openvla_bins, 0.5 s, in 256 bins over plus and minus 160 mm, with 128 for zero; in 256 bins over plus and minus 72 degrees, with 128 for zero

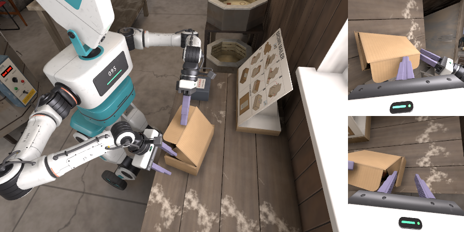R -15 179 797, 52 48 70, -30 88 -38, 63. L 39 23 834, -11 97 22, -24 19 -95, 0. Base. Camera 1634, -7 -61 -79

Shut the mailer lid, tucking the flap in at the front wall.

176 134 94 166 107 98 220 111 132 146 128 128 128 0 128 128 128
